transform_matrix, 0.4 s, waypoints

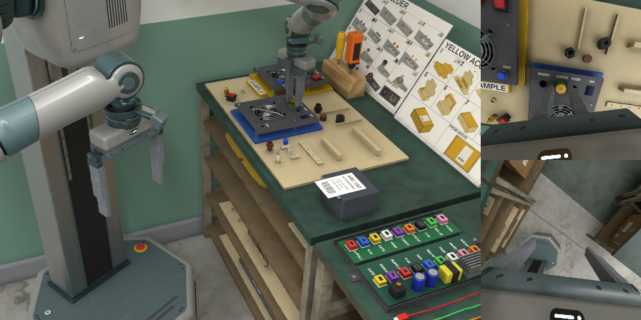R 467 -231 300, 0 0 -100, 0 -100 0, 128. L 253 638 69, 1 0 -100, 98 -19 1, 33. Base. Camera 1230 -819 1027, -52 63 -57, 77 64 1
right matrix: 1.000 0.000 -0.002 0.467 0.000 -1.000 0.001 -0.231 -0.002 -0.001 -1.000 0.300; gripper: 0.128
left matrix: 0.189 0.982 0.006 0.253 0.982 -0.189 0.002 0.638 0.003 0.006 -1.000 0.069; gripper: 0.033
base: 0.000 0.000 0.000

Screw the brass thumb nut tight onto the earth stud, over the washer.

right matrix: 1.000 0.000 -0.001 0.467 0.000 -1.000 0.001 -0.232 -0.001 -0.001 -1.000 0.300
left matrix: 0.079 0.997 -0.003 0.253 0.997 -0.079 0.000 0.638 0.000 -0.003 -1.000 0.069; gripper: 0.021
